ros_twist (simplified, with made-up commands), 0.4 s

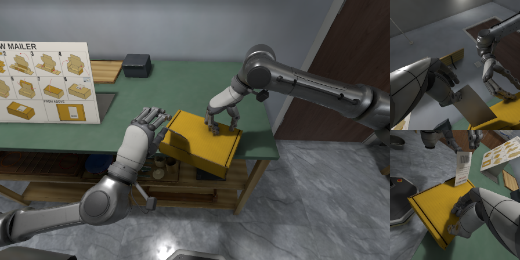R 541 -36 94, -9 -21 -97, -7 98 -20, 30, tips 15 26 134, 24 74 136, 6 73 134, -11 75 131. L 456 133 185, 89 -26 -38, -36 10 -93, 24, tips 16 -32 134, 24 -72 135, 6 -72 135, -12 -73 131. Base. Camera 131 10 561, 64 8 -76, 12 -99 0

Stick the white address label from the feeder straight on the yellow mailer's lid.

right_twist: {linear: {x: -0.003, y: -0.001, z: -0.001}, angular: {x: 0.00, y: 0.00, z: 0.00}}
right_gripper: {position: 0.036}
right_thumb: {thumb_x: 0.000, thumb_y: 0.000, thumb_z: 0.000}
right_index: {index_x: 0.003, index_y: 0.003, index_z: 0.001}
right_middle: {middle_x: -0.001, middle_y: 0.006, middle_z: 0.002}
right_ring: {ring_x: 0.000, ring_y: 0.000, ring_z: 0.000}
left_twist: {linear: {x: 0.000, y: 0.000, z: 0.000}, angular: {x: 0.00, y: 0.00, z: 0.00}}
left_gripper: {position: 0.027}
left_thumb: {thumb_x: 0.000, thumb_y: 0.007, thumb_z: 0.000}
left_index: {index_x: 0.000, index_y: 0.000, index_z: 0.000}
left_middle: {middle_x: 0.000, middle_y: 0.000, middle_z: 0.000}
left_ring: {ring_x: 0.000, ring_y: 0.000, ring_z: 0.000}
cmd_vel: {linear: {x: 0.000, y: 0.000}, angular: {z: 0.000}}
